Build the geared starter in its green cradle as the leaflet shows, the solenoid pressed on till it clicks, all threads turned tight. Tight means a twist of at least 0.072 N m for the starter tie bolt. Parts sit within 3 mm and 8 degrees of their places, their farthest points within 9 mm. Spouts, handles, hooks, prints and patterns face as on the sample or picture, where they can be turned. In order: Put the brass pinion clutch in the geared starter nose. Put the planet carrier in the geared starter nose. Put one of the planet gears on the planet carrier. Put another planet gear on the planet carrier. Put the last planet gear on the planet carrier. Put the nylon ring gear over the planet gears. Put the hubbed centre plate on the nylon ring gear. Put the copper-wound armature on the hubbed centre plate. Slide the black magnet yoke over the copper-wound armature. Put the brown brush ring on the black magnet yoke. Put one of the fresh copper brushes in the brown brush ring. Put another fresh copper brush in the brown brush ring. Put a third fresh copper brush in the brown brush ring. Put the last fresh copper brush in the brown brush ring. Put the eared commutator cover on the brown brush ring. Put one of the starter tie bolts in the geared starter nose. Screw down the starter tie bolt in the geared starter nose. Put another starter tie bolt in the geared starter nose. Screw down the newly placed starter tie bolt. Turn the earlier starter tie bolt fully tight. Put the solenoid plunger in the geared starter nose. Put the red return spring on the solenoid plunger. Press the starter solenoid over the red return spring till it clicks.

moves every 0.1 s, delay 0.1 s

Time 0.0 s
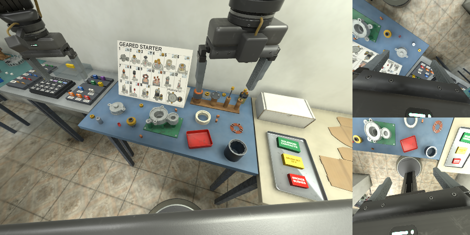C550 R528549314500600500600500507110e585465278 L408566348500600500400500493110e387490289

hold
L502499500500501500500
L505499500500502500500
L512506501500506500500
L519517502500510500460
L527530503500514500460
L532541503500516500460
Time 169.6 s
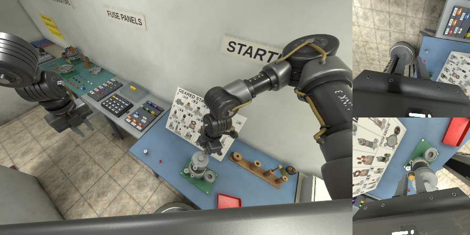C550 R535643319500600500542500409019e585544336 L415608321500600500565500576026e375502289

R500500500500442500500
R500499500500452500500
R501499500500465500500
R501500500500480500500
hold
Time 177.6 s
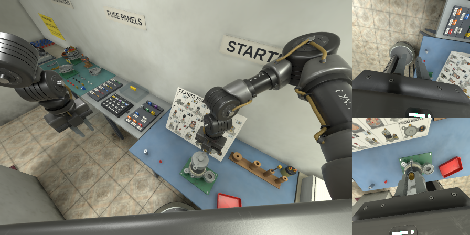C550 R535643319500600500589500455020e584543336 L415608321500600500565500576026e375502289

hold
hold
R501500500500500500490
hold
hold
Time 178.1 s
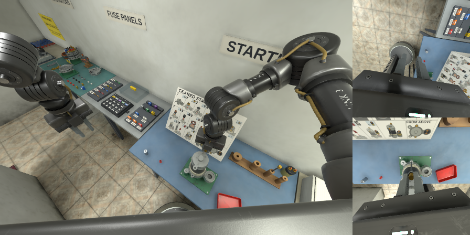C550 R535643319500600500592500461013e585543336 L415608321500600500565500576026e375502289

hold
R500500500500506500500
R500500500500526500500
R500500500500546500500e499499500
R500500500500558500500
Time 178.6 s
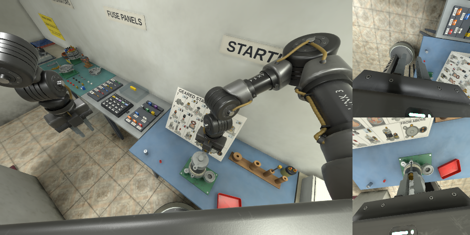C550 R535643319500600500575500434013e585543336 L415608321500600500565500576026e375502289

R500500500500560500500
R500500501500560500500
R500500501500561500500
R500500501500560500500e500500500
R499500501500561500500
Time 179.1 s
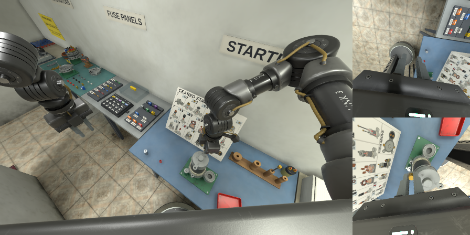C550 R535643319500600500481500402013e585545336 L415607321500600500565500576026e375502289

R499500501500561500500
R500500501500560500500
R500499501500560500500e499501499
R500499501500561500500
R500499501500561500500
